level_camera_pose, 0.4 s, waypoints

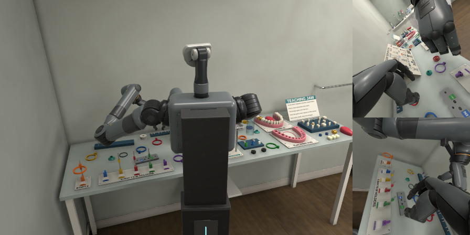R -126 648 1359, -2 99 -10, -95 2 32, 11, tips 16 27 123, 25 66 125, 6 44 75, -13 40 66. L -204 647 1494, -1 100 0, -94 -1 -34, 19, tips 17 -22 124, 26 -71 125, 6 -44 75, -13 -40 67. Base. Camera 1754, -2 40 92, 100 4 0
R469662590498599490405502532011t500500500i500500500m500500500r500500500 L449662623499600500406499466019t500500500i500500500m500500500r500500500 B500500500

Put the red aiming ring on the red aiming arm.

R496661601497600491418502558011r500500499 L449662623499600500406499466005t500496500i500504500m500501500r500500499
